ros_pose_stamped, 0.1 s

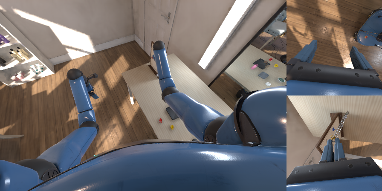R 745 -291 338, 41 -27 -87, -24 89 -39, 9. L 582 273 270, 9 -6 -99, -93 -37 -6, 94. Base. Camera 95 -13 940, 49 -10 -86, -20 -98 0
right_pose: {position: {x: 0.7447, y: -0.2908, z: 0.3382}, orientation: {x: -0.158, y: 0.955, z: -0.172, w: 0.184}}
right_gripper: {position: 0.0095}
left_pose: {position: {x: 0.5824, y: 0.2726, z: 0.2704}, orientation: {x: -0.825, y: 0.562, z: -0.054, w: 0.001}}
left_gripper: {position: 0.0940}
base: {forward: 0.0000, left: 0.0000, turn_left: 0.000}

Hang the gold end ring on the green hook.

right_pose: {position: {x: 0.7453, y: -0.2910, z: 0.3378}, orientation: {x: -0.158, y: 0.955, z: -0.172, w: 0.184}}
right_gripper: {position: 0.0002}
left_pose: {position: {x: 0.5828, y: 0.2725, z: 0.2702}, orientation: {x: -0.825, y: 0.562, z: -0.054, w: 0.001}}
base: {forward: 0.0087, left: 0.0020, turn_left: 0.001}
